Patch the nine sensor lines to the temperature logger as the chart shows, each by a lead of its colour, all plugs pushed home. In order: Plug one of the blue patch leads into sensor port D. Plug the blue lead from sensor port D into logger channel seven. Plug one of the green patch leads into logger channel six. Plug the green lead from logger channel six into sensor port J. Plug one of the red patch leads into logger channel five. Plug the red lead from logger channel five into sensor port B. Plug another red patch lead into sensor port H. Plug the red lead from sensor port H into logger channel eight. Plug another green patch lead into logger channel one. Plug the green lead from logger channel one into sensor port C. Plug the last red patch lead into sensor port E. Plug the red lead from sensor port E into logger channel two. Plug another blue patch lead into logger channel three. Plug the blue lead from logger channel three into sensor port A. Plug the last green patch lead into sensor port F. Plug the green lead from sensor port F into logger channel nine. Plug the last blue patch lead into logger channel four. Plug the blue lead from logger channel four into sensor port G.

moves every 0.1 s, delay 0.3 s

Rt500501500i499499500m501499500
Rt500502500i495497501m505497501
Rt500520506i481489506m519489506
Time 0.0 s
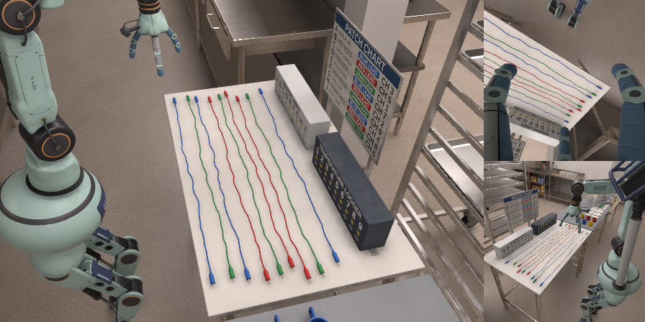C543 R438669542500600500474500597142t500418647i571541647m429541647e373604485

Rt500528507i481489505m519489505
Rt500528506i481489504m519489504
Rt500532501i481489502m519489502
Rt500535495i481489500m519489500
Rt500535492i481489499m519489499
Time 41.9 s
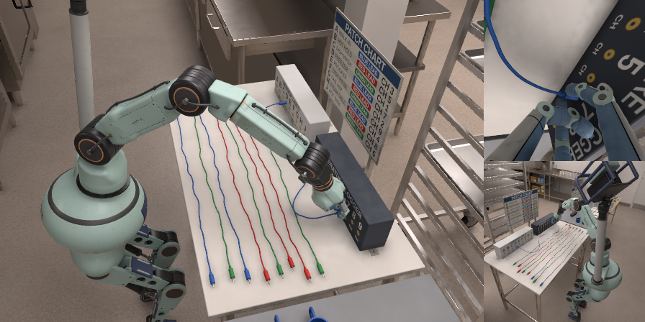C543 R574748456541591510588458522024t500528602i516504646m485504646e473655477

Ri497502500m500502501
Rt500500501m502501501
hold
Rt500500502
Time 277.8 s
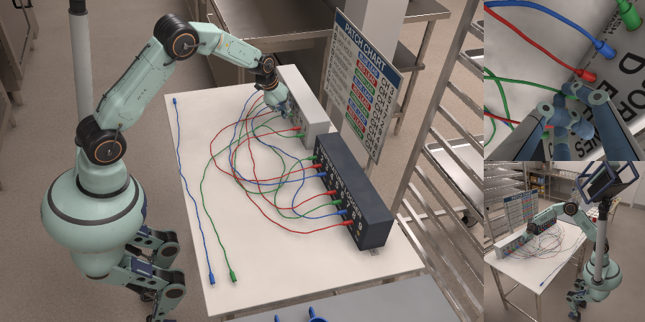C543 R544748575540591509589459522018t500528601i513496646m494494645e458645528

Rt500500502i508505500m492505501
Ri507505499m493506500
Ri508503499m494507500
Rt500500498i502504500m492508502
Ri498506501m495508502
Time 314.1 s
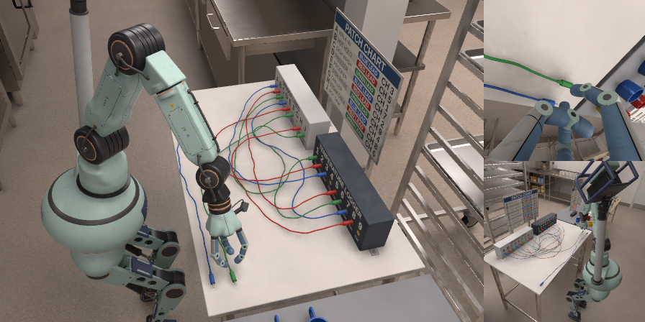C543 R494751415514591461532459415028t500528603i516509647m483510647e443629478

R500500500
hold
hold
R500502499
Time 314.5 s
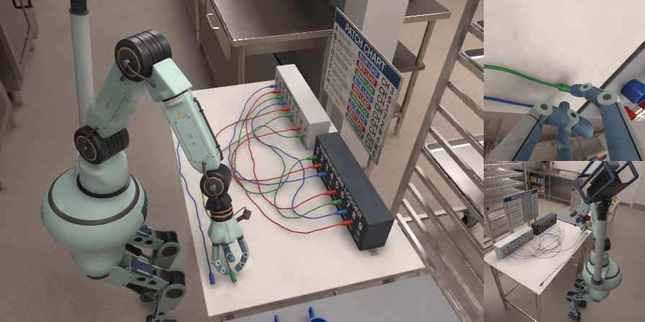C543 R495754414514591460530458414028t500528602i516509647m483510647e445630477

R500505499500501500500
R500506499
R500505499
R500505499499500499500
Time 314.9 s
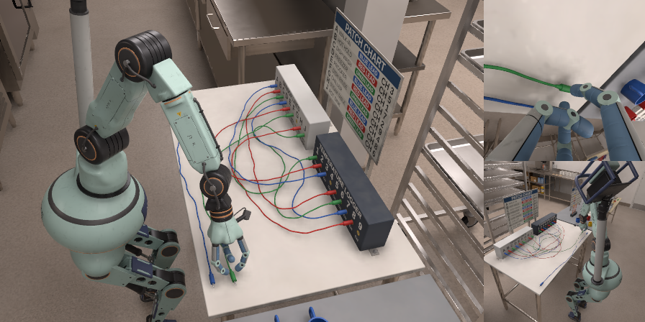C543 R495755413513591460530458414028t500528602i516509647m483510647e445631476

R500506499
R500506500
R501505500
R501504500
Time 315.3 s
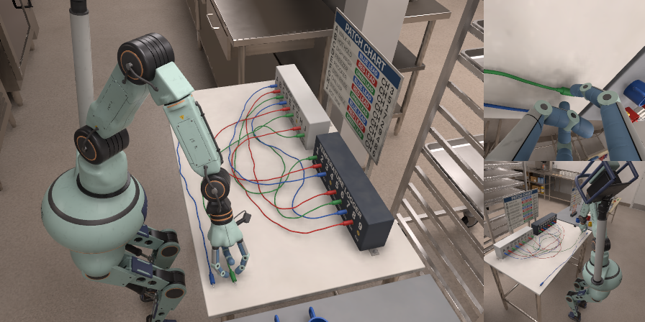C543 R495757413514590460529457414028t500528602i516509647m483510647e447632475

R500502500
R500502500
R500502500
R500502500
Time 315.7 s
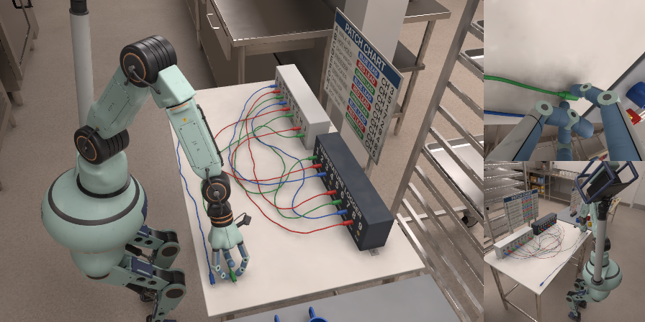C543 R495759413514590460529457414028t500528602i516509647m483510647e448633474

R500500500i501501500
hold
hold
hold
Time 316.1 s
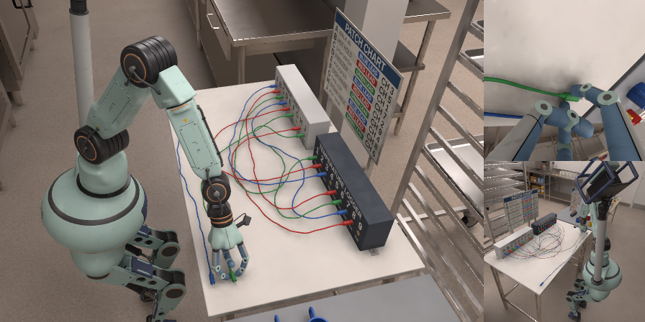C543 R495759413514590459529457414028t500528603i516509647m483510647e448633474

hold
hold
Ri499500500
R500499500
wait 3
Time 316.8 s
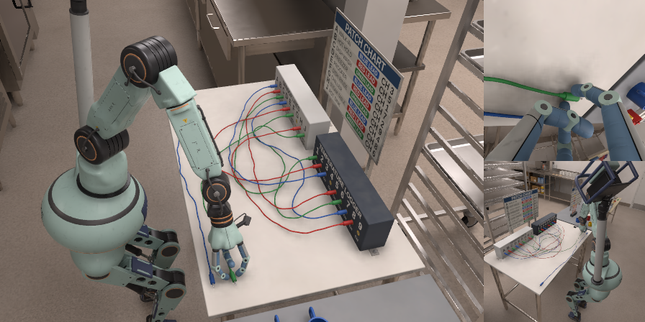C543 R495759413514590460529457414029t500528603i517510647m483510647e448633474

Ri487492495m513492495
Ri484490491m516491491
Ri484490490m516491490
Ri484492489m516492489
Ri482496489m518495489
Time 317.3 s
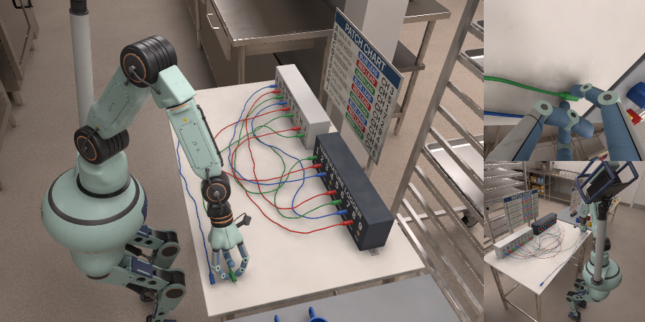C543 R495759413514590460529457414021t500528602i512507645m488507645e448633474

Rm518498489
hold
hold
Rt500500498
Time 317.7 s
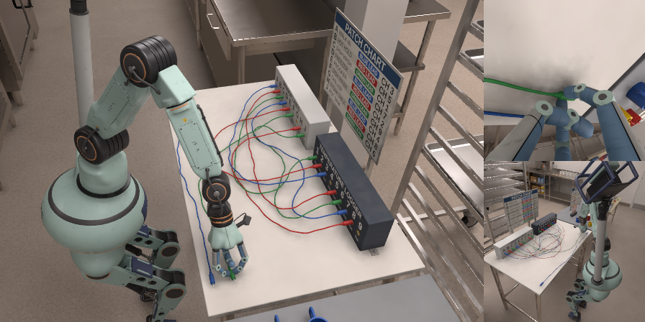C543 R495759413514590459529457414017t500528603i511501643m489501643e448633474

hold
hold
hold
R500490500500498500500
R502480500500495500500
